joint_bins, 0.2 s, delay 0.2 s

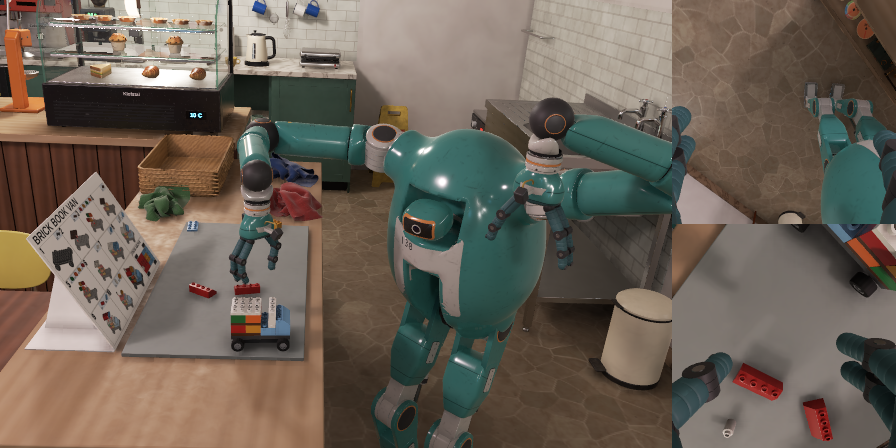R joints 77 72 -64 109 92 -87 51, 442 -260 116, 1 1 -100, 100 4 1, 77, tips 0 -47 145, 12 45 146, -12 50 146. L joints 105 101 -58 124 -54 107 -36, 286 320 340, 0 0 -100, 0 -100 0, 126, tips 0 75 145, 12 -74 147, -12 -74 147. Torso joints 481. Base. Camera 1292 769 807, -68 -62 -39, -69 72 5

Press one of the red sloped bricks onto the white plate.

116 143 128 131 128 138 150 154 128 128 128 128 128 128 128 128 128 128 128 128 128 128 128 128 255 128 128 128 128 128 128 128 128 128 128 128 128 128
